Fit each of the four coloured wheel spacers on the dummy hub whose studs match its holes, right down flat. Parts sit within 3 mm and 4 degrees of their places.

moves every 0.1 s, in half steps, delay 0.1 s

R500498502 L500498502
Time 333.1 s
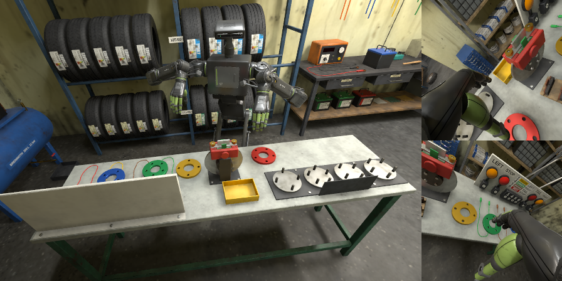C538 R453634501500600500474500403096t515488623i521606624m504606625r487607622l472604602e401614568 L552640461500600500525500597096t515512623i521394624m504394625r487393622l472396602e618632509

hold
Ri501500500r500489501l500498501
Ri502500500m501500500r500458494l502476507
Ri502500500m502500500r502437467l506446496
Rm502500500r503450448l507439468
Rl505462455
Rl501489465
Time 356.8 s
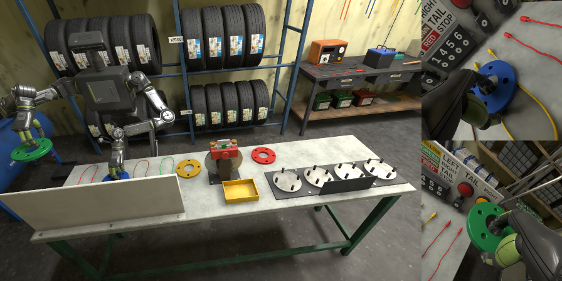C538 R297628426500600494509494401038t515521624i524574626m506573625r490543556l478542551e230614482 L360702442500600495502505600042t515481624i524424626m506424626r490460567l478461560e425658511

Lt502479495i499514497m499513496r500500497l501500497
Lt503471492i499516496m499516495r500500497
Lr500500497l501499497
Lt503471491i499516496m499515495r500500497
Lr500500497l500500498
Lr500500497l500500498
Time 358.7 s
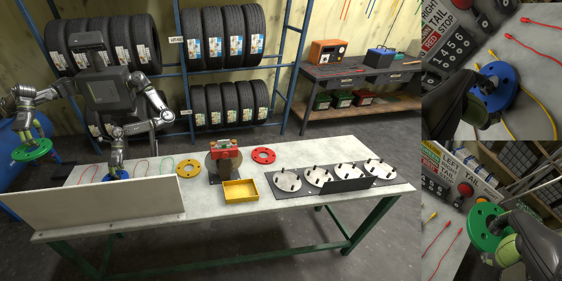C538 R297628426500600494509494401038t514520624i524573625m506573625r490543556l478542551e230614482 L360699442500600496502504600037t515479624i524427625m506427625r490458556l478458551e425657511

L541400495
L548396496
L553398494
L553404494
L553406494
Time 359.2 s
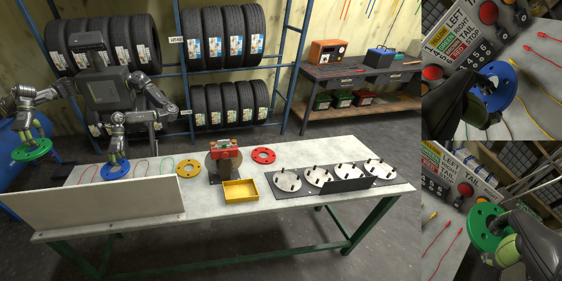C538 R297628426500600494509494401038t514520624i524573625m506573625r490543556l478542551e230614482 L371675440500600495503505600037t514479624i524427625m506427626r490458556l478458551e433644509

L555404494500500500500
L557406494e527448508
L559406495
L561408493
L561408493
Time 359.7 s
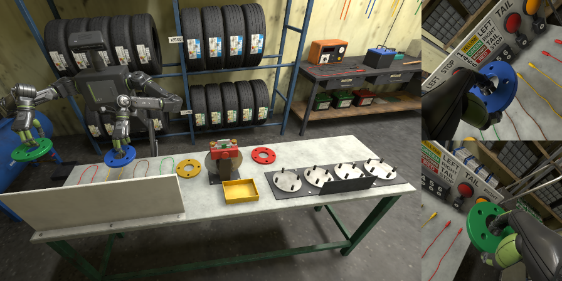C538 R297628426500600494509494401038t514520624i524573625m506573625r490543556l478542551e230613482 L386651438500600496503504600037t514479624i524427625m506427626r490458556l478458551e440631511

L563414493
L561422495
L554438496
L544456495
L528474498
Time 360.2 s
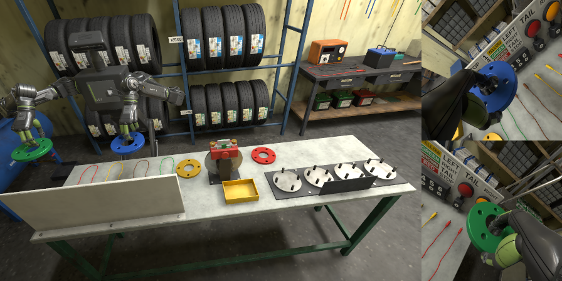C538 R297628426500600494509494401038t514520624i524573625m506573625r490543556l478542551e230613482 L402631436500600496503504600037t514479624i524427625m506427626r490458556l478458551e443622513

L512486501
hold
hold
Lt504471491i498516496m499516494r500499500
hold
L498496504496498502500
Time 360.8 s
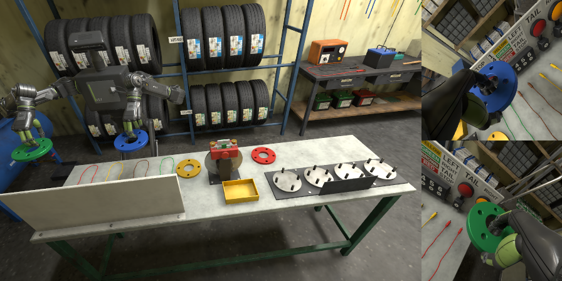C538 R297628426500600494509494401038t514520624i524573625m506573625r490543556l478542551e230613482 L407628436500600496503504600037t514479624i524427625m506427626r490457556l478458551e444621514

L496496504
L496494504498500500500
hold
hold
hold
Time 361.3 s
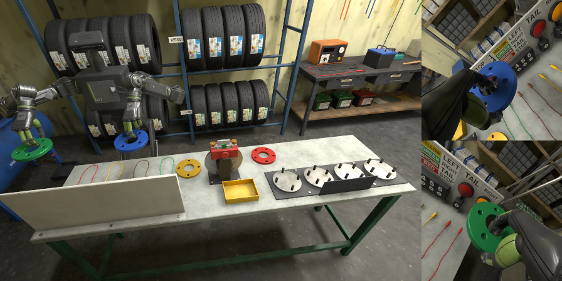C538 R297628426500600494509494401038t514520624i524573625m506573625r490543556l478542551e230613482 L406628436500600495502505600037t515479624i523427625m506427625r490457556l478458551e444621514

B500501500
B500503500
L500494504 B500507500
B500511500
B501515500
B501519500
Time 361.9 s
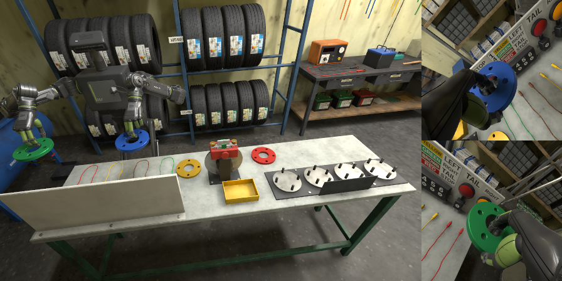C538 R299628426501600494509494401038t514520624i524573625m506573625r490543556l478542551e232613482 L408628436500600495502505600037t515479624i523427625m506427625r490457556l478458551e447621514

Lt502472491 B501523500
B501526500
Rt504530491i498484496 B501530500
B501533501
B501536501
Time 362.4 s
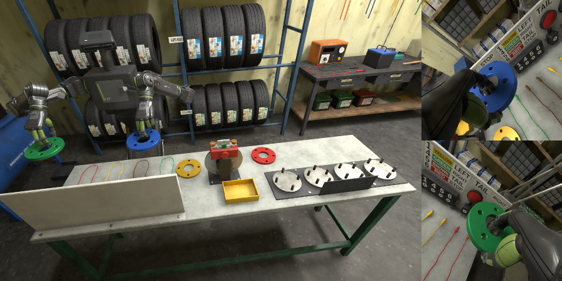C538 R312628427501600494509494401038t515520624i524573625m506573625r490543556l478542551e245613482 L421628436500600496502504600037t515479624i523427625m506427625r490457556l478458551e460621515

B501539500
B501543500
B502545500
B502548500
B502551500
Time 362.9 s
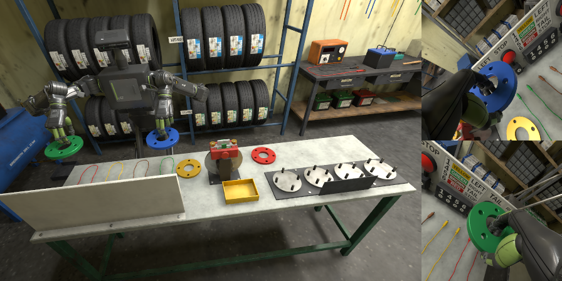C538 R334628428501600494509494401038t515520624i523573625m506572625r490543556l478542551e267613484 L443628438500600495502505600037t515479624i523427625m506427625r490457556l478458551e481621517

B502553501
B502555501
B502558500
B502560500
B502562500
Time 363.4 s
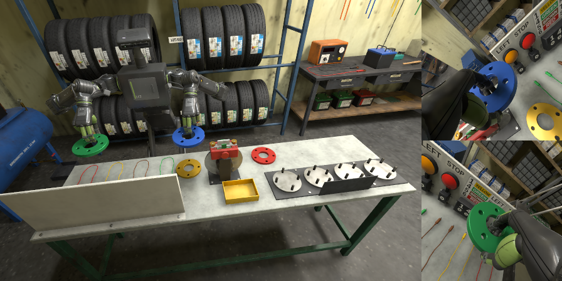C538 R364628430501600494509494401038t515520624i523573625m506572625r490543556l478542551e297613485 L473628440500600496502504600037t515479624i523427625m506427625r490457556l478458551e511621518

Rt502530491m500484494 B502563501
B502565501
B502566500
Lt501472492 B502567500
B503568500
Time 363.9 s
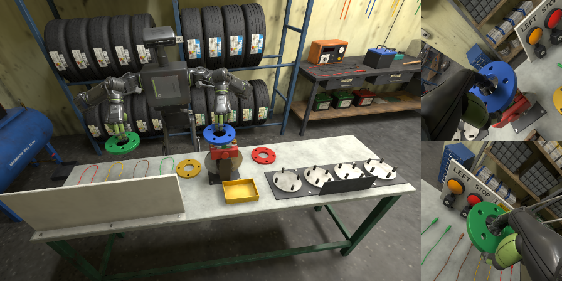C538 R399628432500600494509494401037t514520624i523573625m507573625r490543556l478542551e331613487 L508628442500600495502505600037t515479624i523427625m506427625r490457556l478458551e545621521

B503568501
B502569501
B502569500
B502569500
B502568500
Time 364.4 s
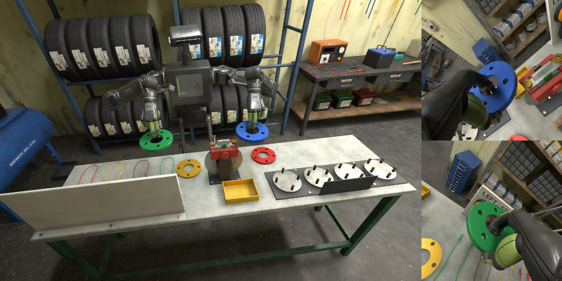C538 R436628434500600494509494401037t514521624i523573625m507573625r490543556l478542551e368613489 L545628444500600496502504600037t514479624i523427625m506427625r490457556l478458551e582621523

B502567501
B503567501
B503566500
B502565500
B502564500
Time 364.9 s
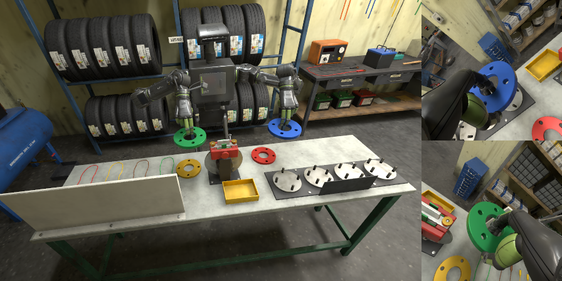C538 R473628436500600494510494401037t514521624i523573625m507573625r490543556l478542551e405613491 L582628447500600495502505600037t514479624i523427625m506427625r490457556l478458551e619621526

B502563501
B502560500
Lt504472492 B502559500
B502556500
B502554501
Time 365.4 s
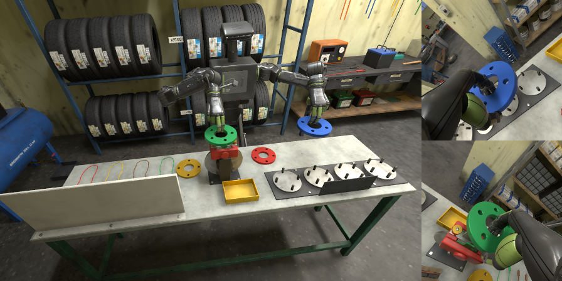C538 R507628439500600494510494401037t514521624i523573625m507573625r490543556l478542551e439613494 L616628449500600495501505600037t514479624i523427625m506427625r490457556l478458551e653621528

B502551501
B502549500
B501546500
B501544500
B501540500
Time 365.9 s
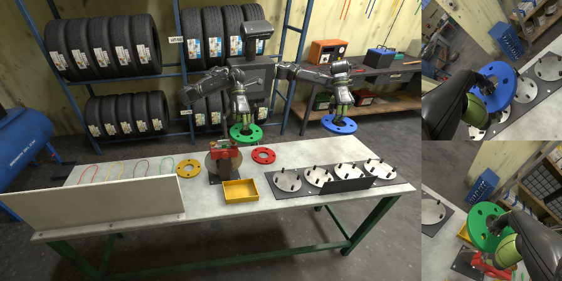C538 R534628440500600494510494401037t514521624i523573625m507573625r490543556l478542551e466613495 L643629451500600496501504600037t515479624i523427625m506427625r490457556l478458551e680621530

B501537500
B501533500
B501530500
B501527500
B501524501
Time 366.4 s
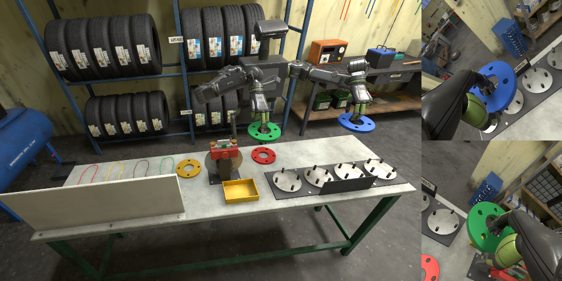C538 R554628442500600494510494401037t514521624i523573625m507573625r490543556l478542551e486613497 L663628452500600495501505600037t515479624i523427625m506427625r490457556l478458551e700621531

B501520501
B501516500
B501512500
B500508500
B500505500
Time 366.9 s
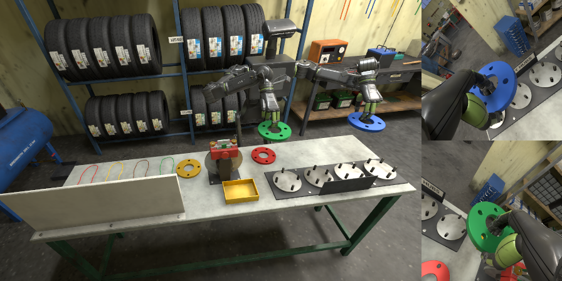C538 R564628442500600494510494401037t514521624i523573625m507573625r490543556l478542551e496613497 L673629453500600495501505600037t515479624i523427625m506427625r490457556l478458551e710621532

hold
hold
hold
R520514498498496500500
R545534493498494500500
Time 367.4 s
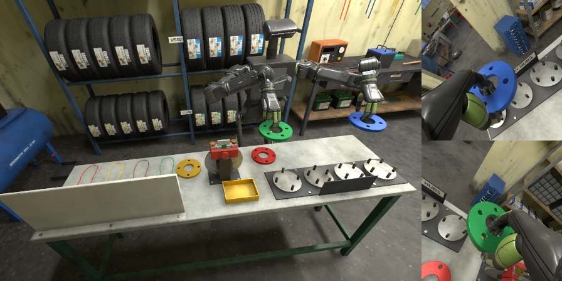C538 R565628442500600494510494401037t514521624i523573625m507573625r490543556l478542551e497613497 L674628453500600495501505600037t515479624i523427625m506427625r490457556l478458551e711621532

R567550491498490500500
R579556488498488498500
R583560488498488498500
R581562486496490500500
R581560486496488500500
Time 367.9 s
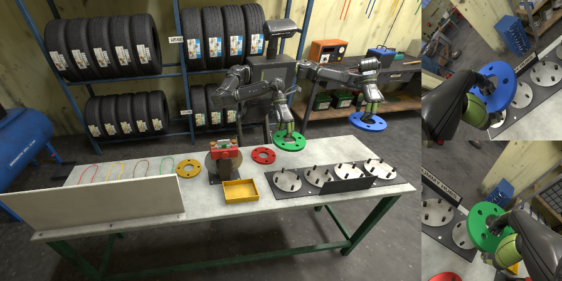C538 R583643439501600495519495402037t514521624i523573625m507573625r490543556l478542551e509621492 L674629453500600496501504600037t515479624i523427625m506427625r490457556l478458551e711621532

R581560488496488498500e559528487
R579562488496488498500e561524489
R577564486496488498500
R575568488498488498500
R573568488498488498500t504530491i500485496m498483493
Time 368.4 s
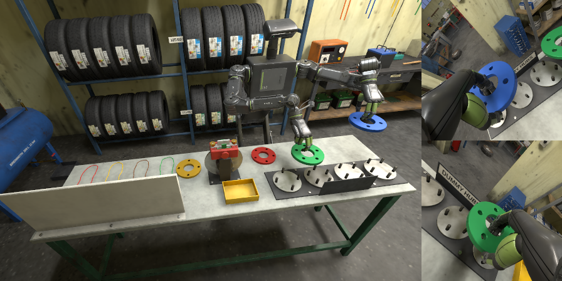C538 R606661435502600494530494405037t514521624i523573625m507573625r490543556l478542551e526628489 L674628453500600495501505600037t515479624i523427625m506427625r490457556l478458551e711621532

R565568489496488498500
R557564492496490498500 Lt502472492i500516496
R541552495496492498500
R526536498
R510514499496498498500
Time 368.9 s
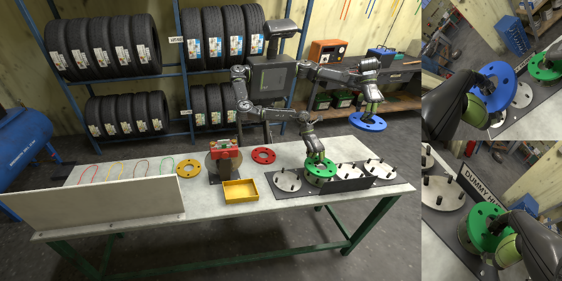C538 R623680432503600495539494408038t515520624i524573625m506573625r490543556l478542551e541637490 L674629453500600496501505600037t514479624i524427625m506427625r490457556l478458551e711621532

hold
R496492502
hold
hold
hold
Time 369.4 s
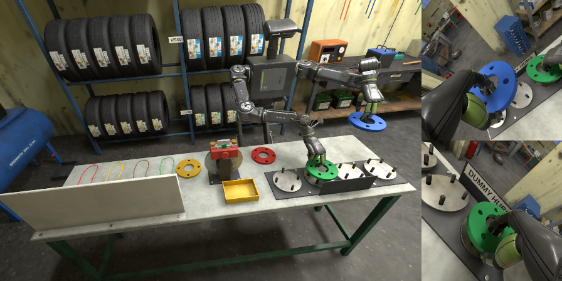C538 R624683431503600494540493409038t515520624i524573625m506573625r490543556l478542551e542638491 L674628453500600495501505600037t514479624i524427625m506427625r490457556l478458551e711621532

hold
R496492502
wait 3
R498502502
R498510502496498500500
R498514502
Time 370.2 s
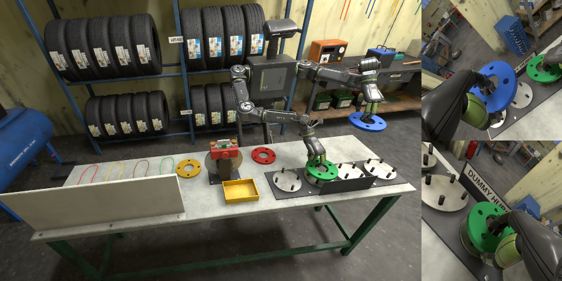C538 R624683431503600494540493409038t515520624i524573625m506573625r490543556l478542551e542638491 L674628453500600495501505600037t514479624i524427625m506427625r490457556l478458551e711621532

R498512502496498500500
R498510502496500500500e504500500
R498510504
R498510502
R498514504
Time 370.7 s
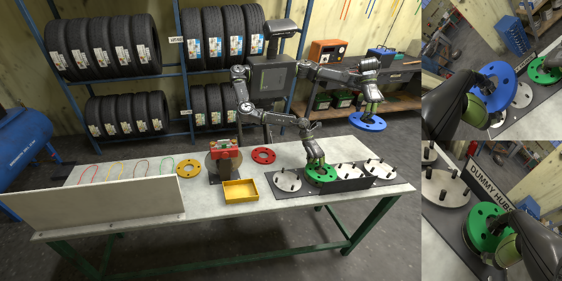C538 R624688431503600492541491409038t515520624i524573625m506573625r490543556l478542551e542640491 L674628453500600495501505600037t514479624i524427625m506427625r490457556l478458551e711621532

R498516502
R498520502 Lt504471492i498516496
R498516504
R498510504
hold
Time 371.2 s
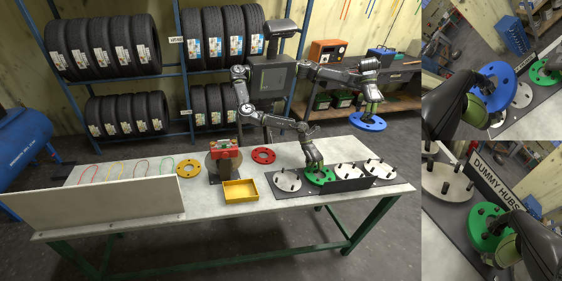C538 R624694431503600492541492409038t515520624i524573625m506573625r490543556l478542551e543643492 L674629453500600495501505600037t515479624i523427625m506427625r490457556l478458551e711621532

hold
hold
R498498502500500500500t501515497i499492499m500491497
R498496502t500501500i500500501m500499500
Rt500498500i500502500m500502500
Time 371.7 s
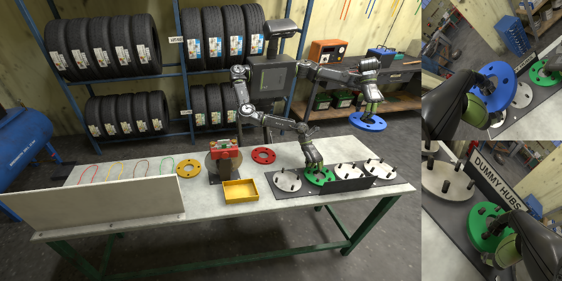C538 R624695430503600493541492409039t515520624i524574625m506573625r490543556l478542551e544643493 L674628453500600495501505600037t515479624i523427625m506427625r490457556l478458551e711621532

Rt500496500i500504500m500504500
Rt500490499i500510499m500510499r500499502l500499501
Rt501489500i500511500m500510500r500496503l501497503
Rt501493500i500506500r500499505l501498505
Rt500498500i500501500r500499504
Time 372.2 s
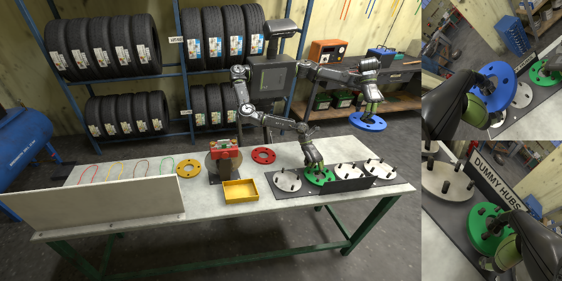C538 R624695430503600492541492409061t515509624i524585626m506584625r490540558l478539553e544643493 L674628453500600495501505600037t515479624i523427625m506427625r490457556l478458551e711621532

R496494504t500501500r500501505l500500502 L496498502
R496476504l500501503 L496520494498506500500
R496454502r500500503 L497550484498512500500
R486442501502500500500r500500502l500500503 L500576476496514500500
R470442504504500502500 L500588470496516500500t502471492
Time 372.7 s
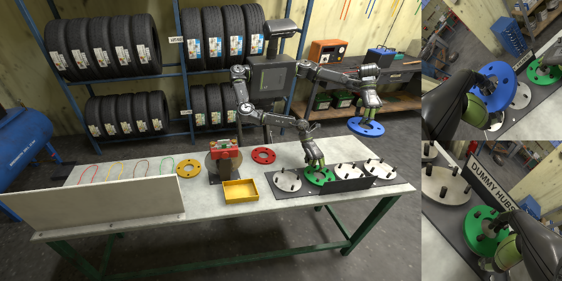C538 R624689431503600492541492409061t515509624i524585625m506585625r490541564l478540558e543641492 L674637451500600495507505600037t515479624i523427625m506427625r490457556l478458551e711624533

R439454505506500502500r500499501e446476492 L501594468496518500500
R413472509506500502500r500499501l501500501e424484498 L498594470496520500500
R403486510508500503500e419492506 L496596472496520500500
R411494509508500501500e429494508 L496594472494520500500
R431498507506500500500e449498508 L500590476494518500500
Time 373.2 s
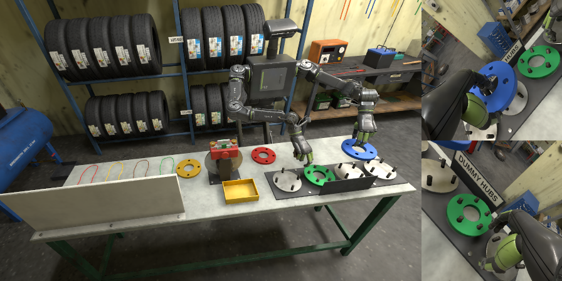C538 R605681432501600498541497409061t515509624i524585625m506585625r490540566l479539560e527637491 L675664442499600494524506597037t515479624i523427625m506427625r490457556l478458551e710635535

R453498506504500502500 L501584482496516500500
R475498506 L501564488496512500500
L498542494496508500500
L498516498496504500500
L496500502498502500500
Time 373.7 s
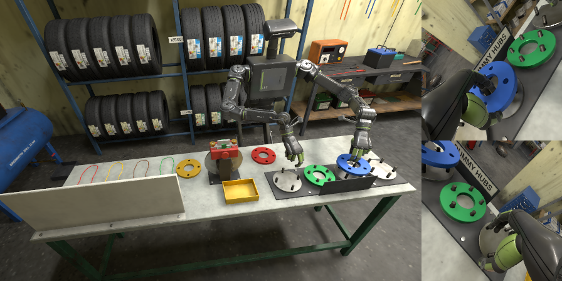C538 R596681433500600500541500409061t515509624i524585625m506585625r490540566l479539560e518636492 L676683437499600493535507593037t515479624i523427625m506427625r490457556l478458551e706643534

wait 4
L498492502
hold
L498492502
hold
hold
L500502502496500502500
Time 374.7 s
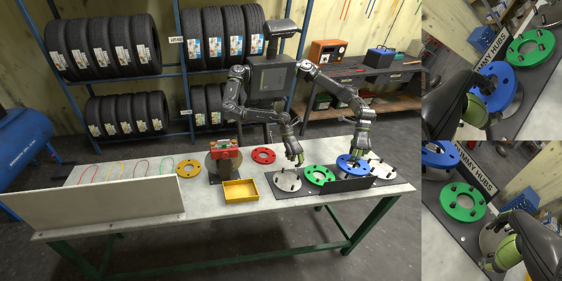C538 R596681433500600500541500409061t515509624i524585625m506585625r490540566l479539560e518636492 L675683437499600493536507593037t515479624i523427625m506427625r490457556l478458551e706643534

L504510500
L506514502496498502500
L502512502496498504500
L500512502
L498508500
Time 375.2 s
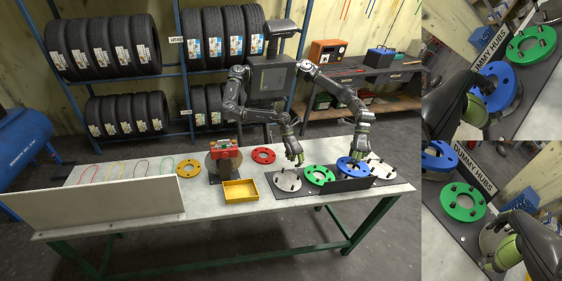C538 R596681433500600500541500409061t515509624i524585625m506585625r490540566l479539560e518636492 L677687437498600491535509593037t515479624i523427625m506427625r490457556l478458551e706645536

L496510502
L496514502
L498518502
L498520502
L498516502
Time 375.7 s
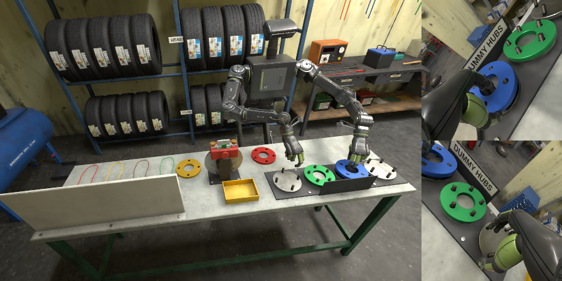C538 R596681433500600500541500409061t515509624i524585625m506585625r490540566l479539560e518636492 L677693437497600491535509593037t515479624i523427625m506427625r490457556l478458551e705647536

L498510502
hold
hold
L498498502500500500500t501478495i499512498m500512496
Lt500492499i500504500m500504499
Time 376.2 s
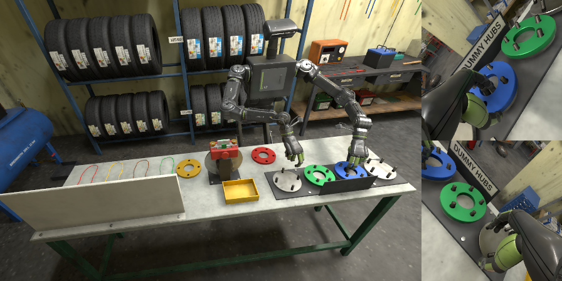C538 R596681433500600500541500409061t515509624i524585625m506585625r490540566l479539560e518636492 L677695437498600491535509593037t515479624i523427625m506427625r490457556l478458551e704648536

Lt500501500i500499500m500499500
Lt500503500i500497500m499497500
L498498504t500504500i500495500m500495500
Lt501512499i500488499m500488499r500502503l501502502
Lt501510500i500491500m500491500r500503504l501503503
Lt500506500r500502507l500501504
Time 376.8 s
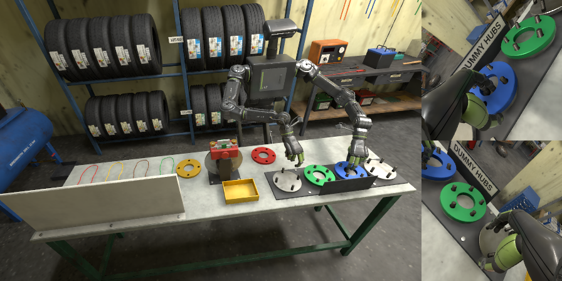C538 R596681433500600500541500409061t515509624i524585625m506585625r490540566l479539560e518636492 L676695437497600491535510593051t515486624i523420626m506420626r490457557l478459551e704648536

Ll500501503
Lt500499500i500501500r500501503
Lr500500502l500500502
L500498502r500500502l501500502
Lm500501500r500500502
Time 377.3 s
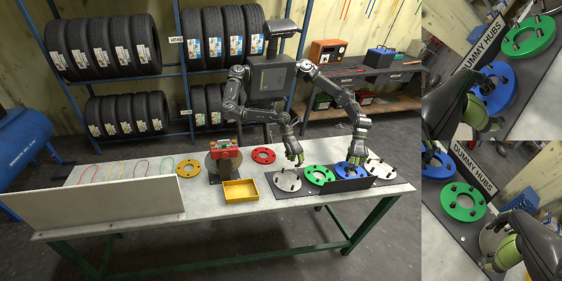C538 R596681433500600500541500409061t515509624i524585625m506585625r490540566l479539560e518636492 L677695437497600491535510593061t515491624i523416626m506415626r490460564l478461557e704649536

Lr500500502l501500502
hold
Ll500500502
R487496513 L498484502l500500501
R467494534 L498462502
R444492552 L485446507
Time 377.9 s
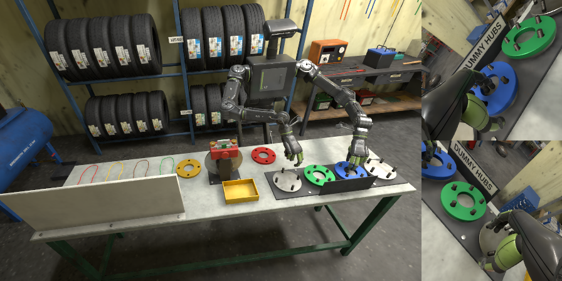C538 R595681435500600500541500409061t515509624i524585625m506585625r490540566l479539560e517636493 L677694437497600491535510593061t515491624i523416626m506416626r490460566l479461560e705648536

R427490564 L465446517500496498500e510480499
R418490572 L440458529500494498500
R414490571 L417476540502494500500
R413492565 L404490545502492500500
R411494559e413478561 L400494546500492500500
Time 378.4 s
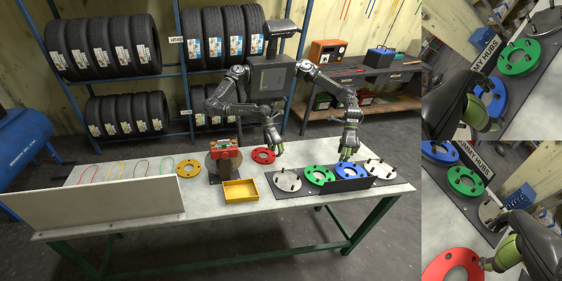C538 R574679452500600499541499409061t515509624i524585625m506585625r490540566l479539560e495636502 L662684443498600491531509595061t515491624i523416626m506416626r490460566l479461560e706645536

R409494557 L400498546500492500500
R405494555 L400500548502492500500
R404494551 L400502548502492500500
R402494544 L402502548502492500500
R402496542 L402504546502492500500
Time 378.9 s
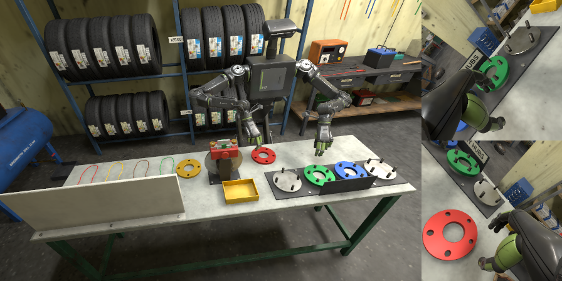C538 R549677466501600500541500409061t515509624i524585625m506585625r490540566l479539560e473630522 L635684455499600492523508597061t515491624i523416626m506416626r490460566l479461560e699652532

R401496540 L402506546500492500500
R399496534 L402508548500492500500e434528469
R399498530 L402508548502492500500
R400498524 L404508545502494500500
R396500520500498502500 L404510547502494500500
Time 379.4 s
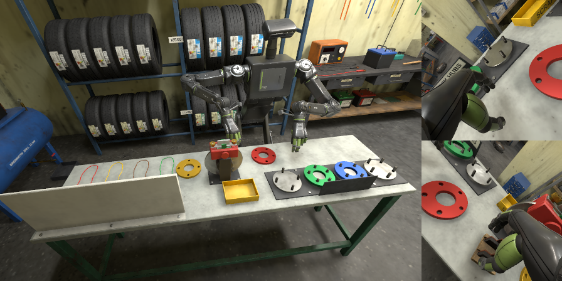C538 R521677475501600500541500409061t515509624i524585625m506585625r490540566l479539560e460617549 L608686467499600493516507599061t515491624i523416626m506416626r490460566l479461560e682660524

R397500514 L404512547500492500500
R395500508 L404514547500492500500
R396502502 L408516547500492500500e408516491
R396502494500500500500e500494524 L412516543500492500500e414512495
R397504484 L427514536500494500500e424510500
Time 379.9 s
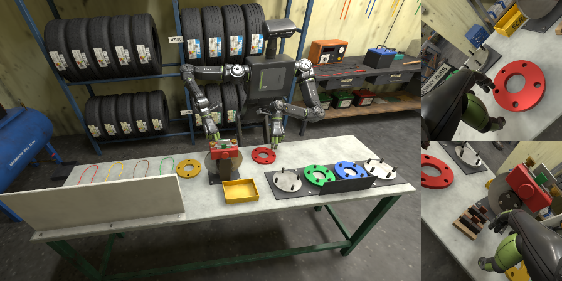C538 R492678477500600500541500409061t515509624i524585625m506585625r490540566l479539560e458607565 L582691479500600494508506600061t515491624i523416626m506416626r490460566l479461560e658667520

R402504476 L448514528e444508504
R410506467 L469508518500498502500
R419506456 L489502507
R435506455
R457504462
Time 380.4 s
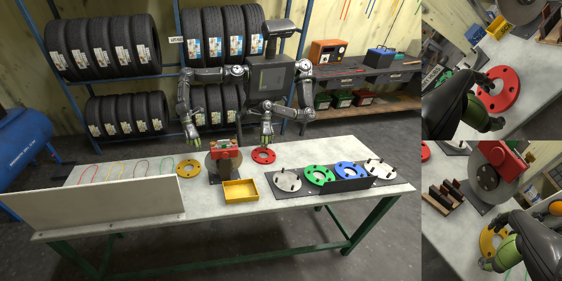C538 R467680467501600500541500409061t515509624i524585625m506585625r490540566l479539560e458611562 L571694484499600494505506600061t515491624i523416626m506416626r490460566l479461560e646669520

R476502476500500500500
R491498491 L502498502
hold
hold
hold
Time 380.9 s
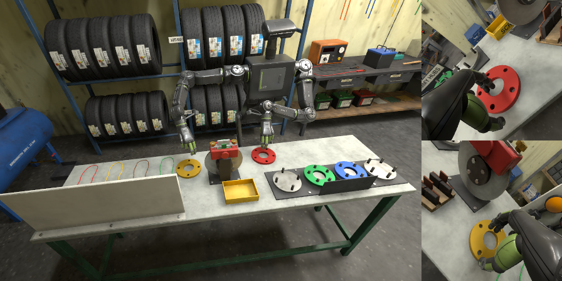C538 R462681463501600500541500409061t515509624i524585625m506585625r490540566l479539560e458614556 L572694484499600494505506600061t515491624i523416626m506416626r490460566l479461560e646669520

R502498502
hold
R504500502 L504500500
hold
L504498502
R504496502
hold
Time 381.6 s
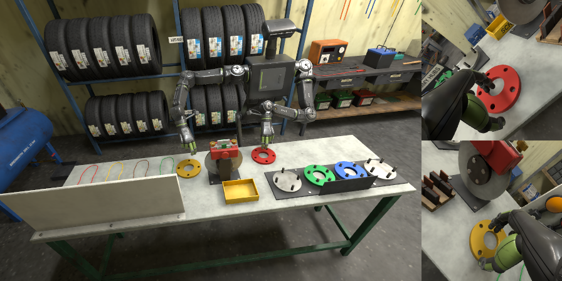C538 R462682463501600500541500409061t515509624i524585625m506585625r490540566l479539560e458614556 L572694484499600495505506600061t515491624i523416626m506416626r490460566l479461560e646669520

L502500500
L500512494500500498500
L499524488
L499530490
L500532494t500497501i500503500m500503500
